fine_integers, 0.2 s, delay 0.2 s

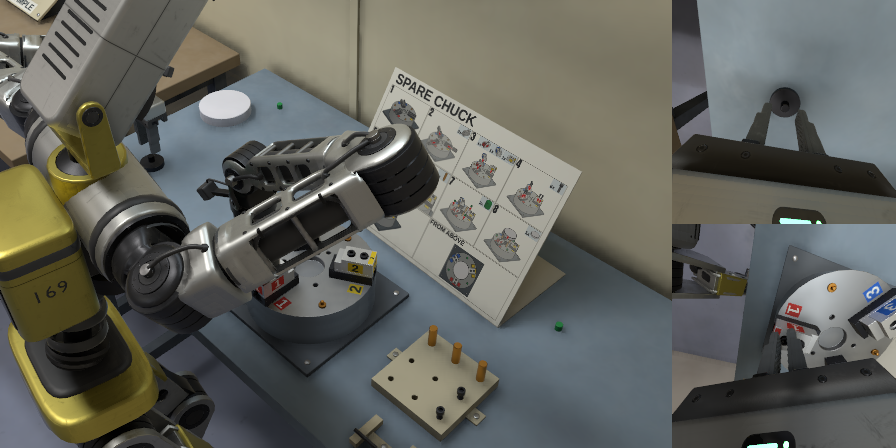R 241 -73 141, 0 1 -100, 77 64 1, 10. L 272 455 57, 0 0 -100, 16 -99 0, 34. Base. Camera -145 -853 1032, 41 61 -68, 82 -57 -1
24059,-7259,14102,13255,28462,111,1033,27208,45509,5743,-31267,-2566,55,3387,0,0,0

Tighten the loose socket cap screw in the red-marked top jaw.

23922,-7463,14102,8835,30143,113,2534,27197,45501,5760,-31267,-2570,45,3387,-24,-1,-2
